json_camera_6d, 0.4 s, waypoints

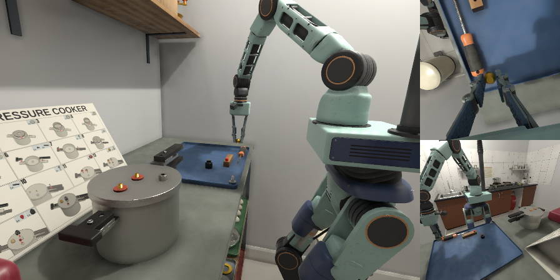R 145 -11 1128, -3 97 24, -96 -9 26, 24. Base. Camera 1124, 2 -97 -23
{"arm": {"position": [0.145, -0.011, 1.128], "rotation": [-0.273, 0.220, -0.936, -0.962, -0.089, 0.260], "gripper": 0.024}, "base": [0.000, 0.000, 0.000]}

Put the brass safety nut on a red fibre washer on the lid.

{"arm": {"position": [0.083, -0.009, 0.974], "rotation": [0.125, 0.236, -0.963, -0.992, 0.007, -0.128], "gripper": 0.000}, "base": [0.000, 0.000, 0.000]}
